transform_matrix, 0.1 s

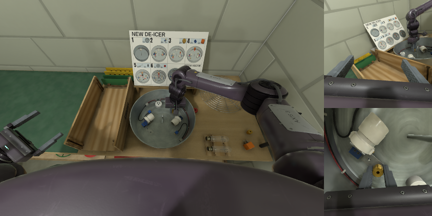R 494 -57 29, 1 0 -100, -5 100 0, 24. L 284 435 268, 82 -57 -7, -56 -75 -34, 110. Base. Camera 122 6 683, 51 1 -86, 3 -100 0
right matrix: -0.999 -0.051 0.005 0.494 -0.051 0.999 0.004 -0.057 -0.006 0.003 -1.000 0.029; gripper: 0.024
left matrix: -0.145 -0.560 0.816 0.284 -0.320 -0.754 -0.574 0.435 0.936 -0.344 -0.070 0.268; gripper: 0.110
base: 0.000 0.000 0.000

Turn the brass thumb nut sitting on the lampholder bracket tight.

right matrix: -0.999 0.037 -0.004 0.493 0.037 0.999 0.002 -0.058 0.004 0.002 -1.000 0.028; gripper: 0.018
left matrix: -0.145 -0.559 0.816 0.284 -0.321 -0.753 -0.574 0.435 0.936 -0.346 -0.070 0.268
